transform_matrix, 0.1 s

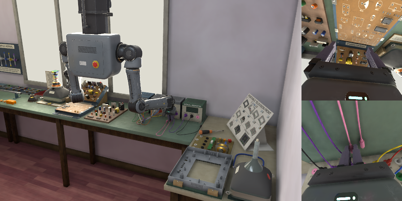R 432 -389 32, 39 0 -92, 0 100 0, 13. L 336 439 184, 39 -1 -92, 2 100 0, 94. Base. Camera -1500 -1006 887, 87 36 -33, 38 -92 0
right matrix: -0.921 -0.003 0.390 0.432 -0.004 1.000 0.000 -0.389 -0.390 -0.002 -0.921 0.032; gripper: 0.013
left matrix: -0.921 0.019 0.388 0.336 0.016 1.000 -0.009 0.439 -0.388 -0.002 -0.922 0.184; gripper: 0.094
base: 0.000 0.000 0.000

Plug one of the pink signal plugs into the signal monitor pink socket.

right matrix: -0.921 -0.003 0.389 0.434 -0.004 1.000 -0.001 -0.399 -0.389 -0.003 -0.921 0.060; gripper: 0.000
left matrix: -0.921 0.019 0.388 0.337 0.016 1.000 -0.010 0.439 -0.388 -0.003 -0.922 0.184
